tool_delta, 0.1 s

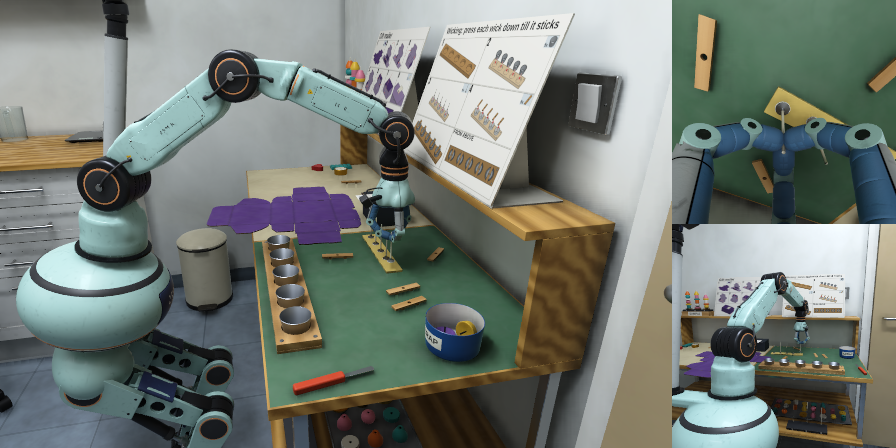R 125 423 945, 0 100 0, -21 -1 98, 0, tips 0 -9 132, 7 4 133, -6 3 132. Base. Camera 503, 0 38 93, 100 1 0

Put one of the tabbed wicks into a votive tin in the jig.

R528477484500500500499t500502499i498499499m503499498 B500500500
